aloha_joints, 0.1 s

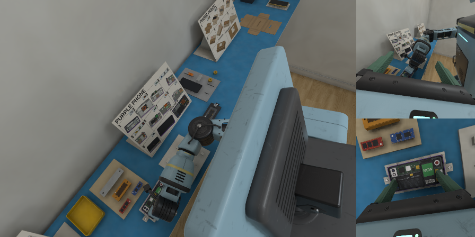R joints 100 -12 -96 81 -122 89 101, 448 143 888, 37 -5 -93, -10 -99 1, 101. L joints 27 48 40 123 -50 86 -42, 341 329 1188, 29 -94 -16, -95 -26 -15, 110. Torso joints 449. Base. Camera 254 128 1760, 30 -40 -87, -89 -45 -10
[0.465, 0.831, 0.699, 2.144, -0.877, 1.503, -0.726, 1.00, 1.739, -0.208, -1.678, 1.410, -2.137, 1.554, 1.758, 0.92, 0.449, 0.000, 0.000, 0.000]

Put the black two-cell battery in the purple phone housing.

[0.465, 0.830, 0.700, 2.144, -0.877, 1.503, -0.727, 1.00, 1.729, -0.204, -1.689, 1.408, -2.148, 1.539, 1.759, 0.89, 0.449, 0.000, 0.000, 0.000]
